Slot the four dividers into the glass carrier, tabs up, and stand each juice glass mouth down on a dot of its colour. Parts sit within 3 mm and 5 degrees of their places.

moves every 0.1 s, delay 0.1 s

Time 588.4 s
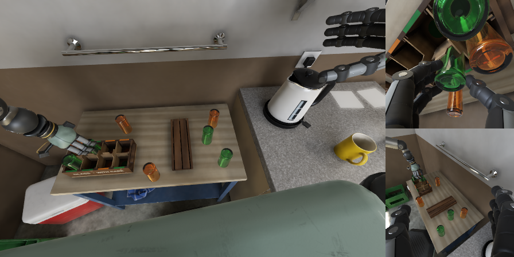C556 R567540321421544543545493589126t500425645i523574647m500574647r477574647e633526209 L388648328525595518424508565045t500533644i523481647m500471647r477482646e359550248

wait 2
Lt500484496i500509497m500509498r500509497
Lt500495499i500503499m500503499r500503499
Lt500501500i500499500m500499500r500499500
hold
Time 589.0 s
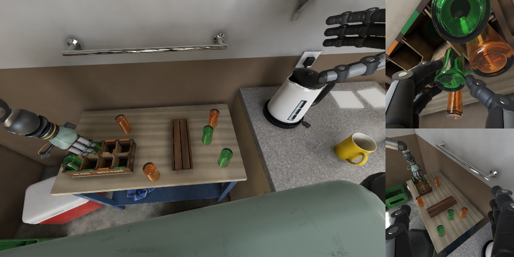C556 R567541321421544543545493589126t500425645i523574647m500574647r477574647e633526209 L388648328525595518424508565046t500534644i523481647m500470647r477481647e359550248

Li500499500m500499500r500499500
Lt500501500i500499500m500499500r500499500
Lt500503500i500497500m500497500r500497500
Lt500507500i500490500m500494500r500491500
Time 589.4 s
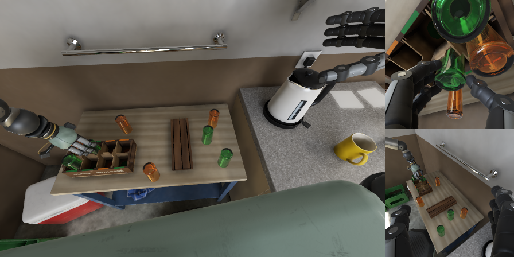C556 R567541321421544543545493589126t500425645i523574647m500574647r477574647e633526210 L388648328525595518424508565049t500535645i523479647m500469647r477480647e359550248

Lt500510500i500482499m500491500r500485500
L501493500i500483499m500491500r500483499
L502483501500499500500t500505500i500489500m500495500r500487500
L507477509500498500500t500501500m500499500e502491506
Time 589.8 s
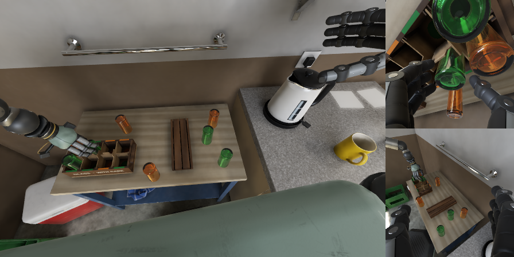C556 R567541321421544543545493589126t500425645i523574647m500574647r477574647e633526209 L389646329525595518424507565066t500544645i523462646m500460647r477465647e358549247

L515477521500497501500t500499500r500497500e505489519
L522481532500495501500t500498500e512490532
L525487538500494501500t500497500
L526491540501494501500t500498500
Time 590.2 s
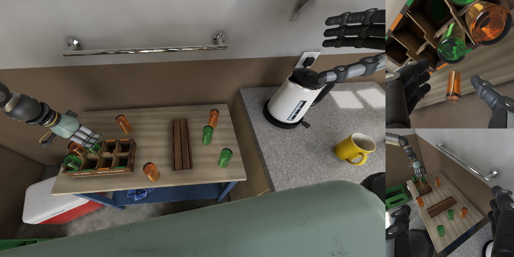C556 R567541322421544543545493589126t500425645i523574647m500574647r477574647e633526210 L395638339523595520420507560066t500543645i523460647m500460647r477460647e362545259

L527494539501494501500
L527498538501495501500
L526503537501495501500
L521507531501496501500
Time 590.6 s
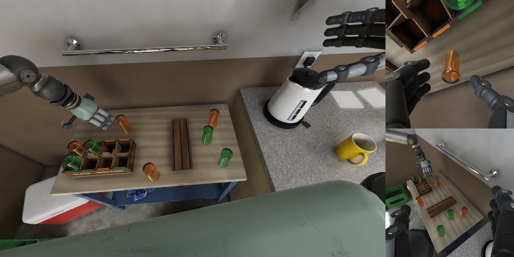C556 R567541321421544543545493589126t500425645i523574647m500574647r477574647e633526209 L407636356520595522416505554065t500542645i523460647m500460647r477460647e371545275

L515511522501497501500
L507511511501498501500
L502505503
hold
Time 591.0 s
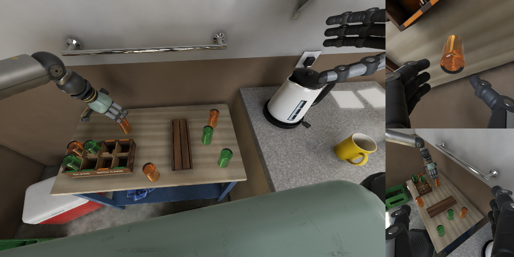C556 R567541321421544543545493589126t500425645i523574647m500574647r477574647e632526209 L412640365518596524413504550065t500542645i523460647m500460647r477460647e376548281

hold
hold
L499510499t500496500i500503500m500503500r500503500
L498519499t500495500i500505500m500505500r500505500
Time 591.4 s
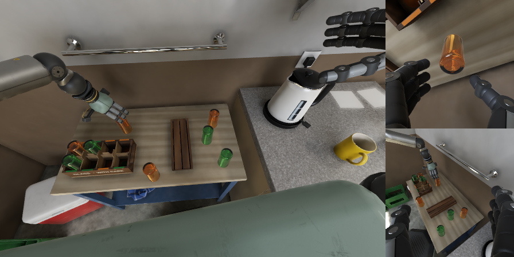C556 R567541321421544543545493589126t500425645i523574647m500574647r477574647e633526209 L412641365518595524413504550065t500542645i523460647m500460647r477460647e376549281

L499522499501500499500t500495500m500505500
L499518500t500495500i500505500m500505500r500505500
L499512499t500495500i500505500m500505500r500505500e502504503
L500506499t500495500i500505500m500505500r500505500
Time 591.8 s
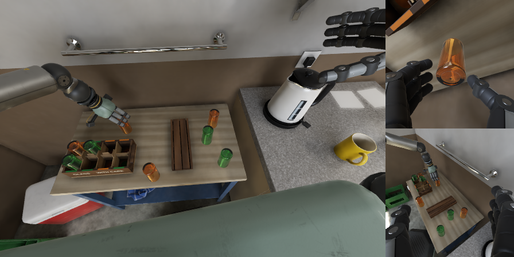C556 R567541321421544543545493589126t500425645i523574647m500574647r477574647e633526209 L412650365519595524414504550054t500537645i523465647m500465647r477465647e377552282

Lt500495500i500505500m500505500r500505500
Lt500500501i500505500m500505500r500505500
Lt500501500i500506500m500501500r500505500
Li500506500r500505500
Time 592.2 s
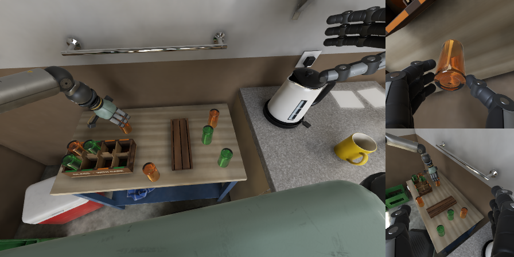C556 R567540321421544543545493589126t500425645i523574647m500574647r477574647e633526209 L412650365519595525414504550049t500535645i523471647m500469647r477471647e377552282

Li500506500r500505500
Li500506500r500505500
Li500506500r500505500
Li500506500r500505500
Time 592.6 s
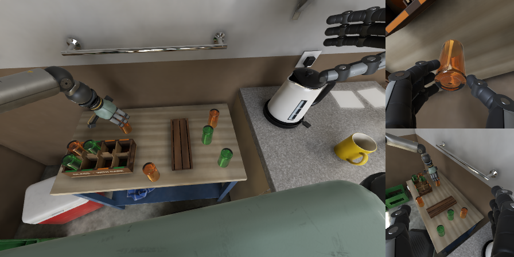C556 R567540321421544543545493589126t500425645i523574647m500574647r477574647e633526209 L412650365519595525414504550050t500536645i523477647m500469647r477477647e377552282

Li500500499r500505500
Lr500505500
Lr500505500
Lr500505500
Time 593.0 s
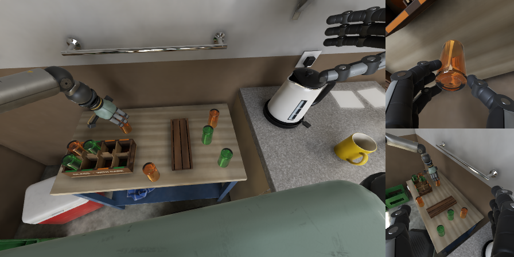C556 R567540321421544543545493589126t500425645i523574647m500574647r477574647e633526209 L412650365519595525413504550050t500536645i523478646m500469647r477482647e377552282

Lt500495499i500502499m500503499r500502499
Lt500487498i500506499m500507499r500505498
Lt500479495i500510498m500511498r500509497
Lt500478494i500511497m500511498r500510496
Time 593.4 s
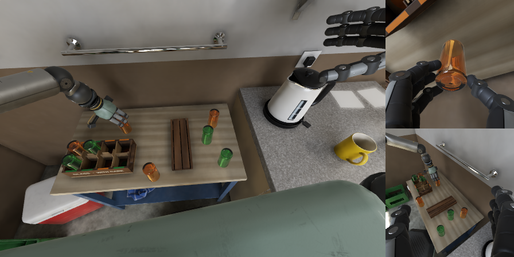C556 R567540321421544543545493589126t500425645i523574647m500574647r477574647e633526209 L412650365519595525413504550047t500534645i523479646m500470646r477484646e377552282

L500497498t500481496r500509497
L499485496t500485497i500509498m500509498r500507497
L498470493500501500500m500510498
L496461481500504500500t500484496r500508497
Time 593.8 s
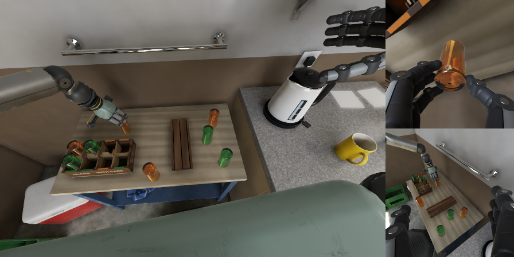C556 R567540321421544543545493589126t500425645i523574647m500574647r477574647e633526209 L412646364519595525414504550046t500533645i523479646m500470647r477485646e375549280

L493461466500506500500
L490464457500506500500t500482496i500510497m500511498
L489470454500506500500t500479494i500512496m500512497r500510497
L489475452499507500500m500513497e480491460
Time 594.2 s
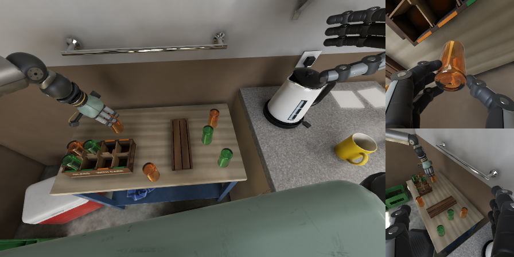C556 R567540321421544543545493589126t500425645i523574647m500574647r477574647e633526209 L409631350520595523418503557045t500533645i523479647m500470647r477485646e365543265

L489481452499507499500e482492458
L492492461499505499500t500479494
L495503472499503500500
L497504486500502500500
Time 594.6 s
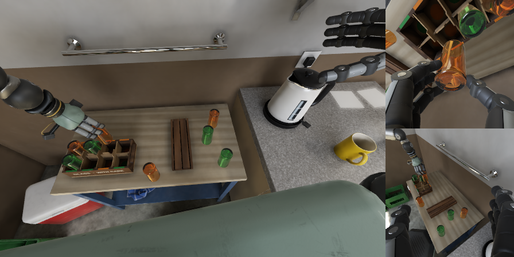C556 R567540321421544543545493589126t500425645i523574647m500574647r477574647e633526210 L405626332522595521423504563045t500533644i523479647m500470647r477485646e360542250

L499502495
hold
L501499499
L501500499499500500500
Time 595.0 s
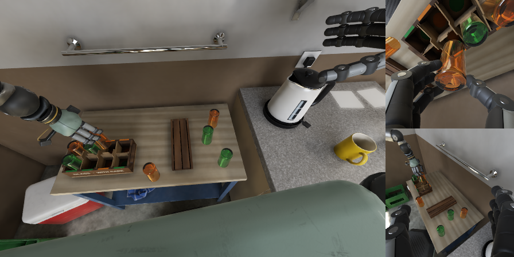C556 R567540321421544543545493589126t500425645i523574647m500574647r477574647e633526209 L404627330523595521423504564045t500533644i523479647m500470647r477485646e359542249

L501509499498500499500
L502519499498500498500
L502528499
L500532499
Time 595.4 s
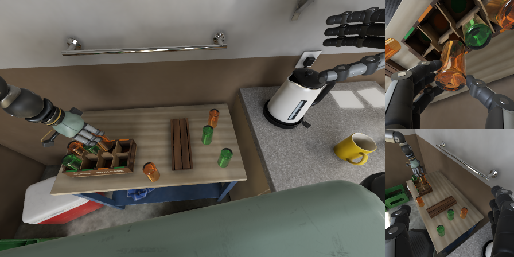C556 R567540321421544543545493589126t500425645i523574647m500574647r477574647e633526210 L405631330524595519424507564045t500533644i523479647m500470647r477485646e359544251

L500532498500500500500
L500528499
L500521499
L500512499
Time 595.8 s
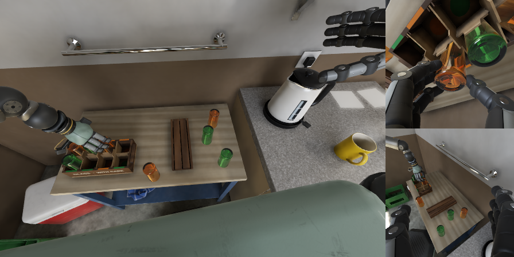C556 R567540321421544543545493589126t500425645i523574647m500574647r477574647e633526209 L405646330525595518424507564045t500533644i523479647m500470647r477485646e360550254

L500504499
hold
hold
Lt500484496i500510497m500510498r500507497
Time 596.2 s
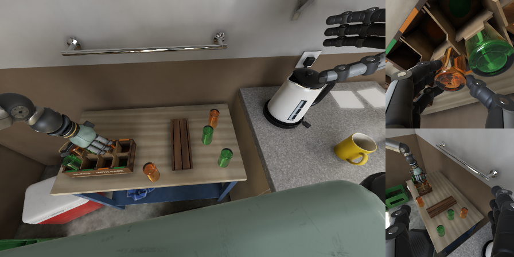C556 R567540321421544543545493589126t500425645i523574647m500574647r477574647e633526209 L405649330524595519424507564045t500533644i523479647m500470647r477485646e360550254

Lt500495499i500503499m500503499r500503499
Lt500501500i500499500m500499500r500499500
hold
Li500499500m500499500r500499500
Lt500501500i500499500m500499500r500499500
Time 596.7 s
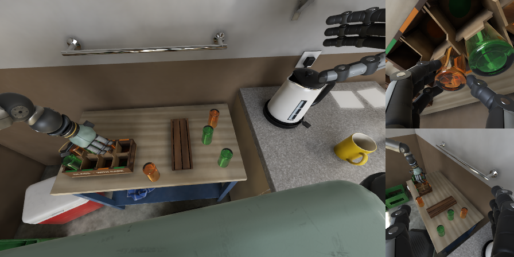C556 R567540321421544543545493589126t500425645i523574647m500574647r477574647e633526209 L405648330524595519424507564049t500535645i523478647m500469647r477483647e360550254

Lt500502500i500497500m500497500r500497500
Lt500507500i500491500m500494500r500490500
Lt500512500i500484500m500491500r500483500
L500493499t500510500i500485500m500491500r500482500
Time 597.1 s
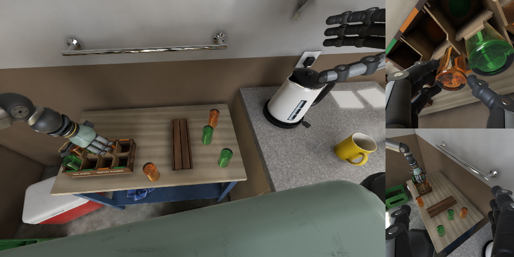C556 R567540321421544543545493589126t500425645i523574647m500574647r477574647e633526209 L405648330524595519424507564059t500540645i523470647m500464647r477475647e360550254

L500481499t500506500m500495500r500485500
L508472502t500501500m500499500e500487501
L524470508t500498500e506485514
L539474513
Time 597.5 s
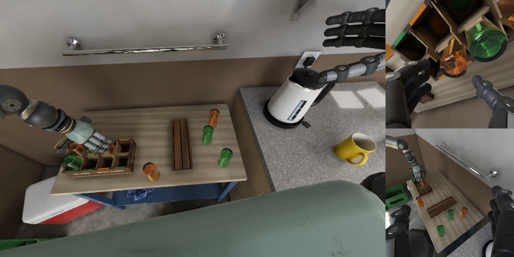C556 R567541321421544543545493589126t500425645i523574647m500574647r477574647e633526210 L409639332525595519424507564069t500546645i523460647m500459647r477461647e361546256

L547481516500500500500t500497500
L550487518501500500500t500497500
L551491517
L551493516501500499500e524494537
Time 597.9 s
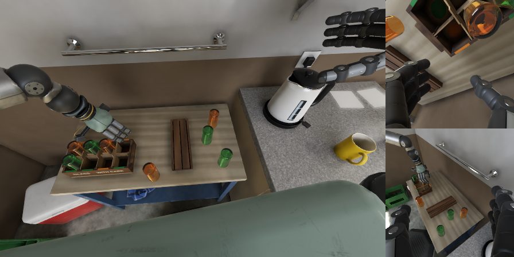C556 R567541321421544543545493589126t500425645i523574647m500574647r477574647e633526209 L430632339524595519424507564066t500543645i523460647m500459647r477460647e368544270

L551494517502500499500
L550495517
L551496517
L551497518502500500500
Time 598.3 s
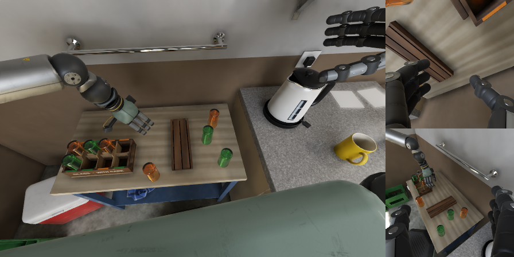C556 R567540321421544543545493589126t500425645i523574647m500574647r477574647e633526209 L452630347525595520424506564065t500542645i523460647m500459647r477460647e381542286

L551498517
L551499516e538501530
L551499517502500499500e542499528
L551500517
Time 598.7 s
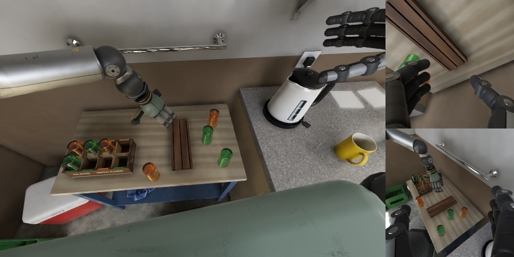C556 R567541321421544543545493589126t500425645i523574647m500574647r477574647e632526209 L472630354525594522424505564065t500542645i523460647m500459647r477460647e393543296

L550501517
L550502517501500499500
L549503517502500499500
L550503517
